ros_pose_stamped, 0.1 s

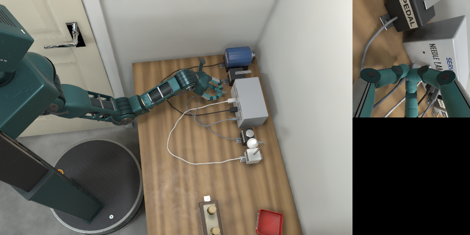R 588 -331 62, 46 -65 -60, -35 -76 55, 2, tips 0 -12 152, 1 1 145, -12 7 152. Base. Camera -37 -530 1255, 32 21 -92, 60 -80 3
pose: {position: {x: 0.5884, y: -0.3309, z: 0.0618}, orientation: {x: 0.892, y: -0.086, z: 0.292, w: 0.335}}
gripper: {position: 0.0015}
thumb: {thumb_x: 0.0000, thumb_y: -0.0123, thumb_z: 0.1516}
index: {index_x: 0.0012, index_y: 0.0007, index_z: 0.1454}
middle: {middle_x: -0.0116, middle_y: 0.0067, middle_z: 0.1517}
base: {forward: 0.0000, left: 0.0000, turn_left: 0.000}

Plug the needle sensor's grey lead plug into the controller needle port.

pose: {position: {x: 0.5993, y: -0.3419, z: 0.0628}, orientation: {x: 0.893, y: -0.088, z: 0.290, w: 0.333}}
gripper: {position: 0.0090}
thumb: {thumb_x: -0.0010, thumb_y: 0.0111, thumb_z: 0.1366}
index: {index_x: -0.0059, index_y: -0.0049, index_z: 0.1396}
middle: {middle_x: 0.0134, middle_y: -0.0143, middle_z: 0.1292}
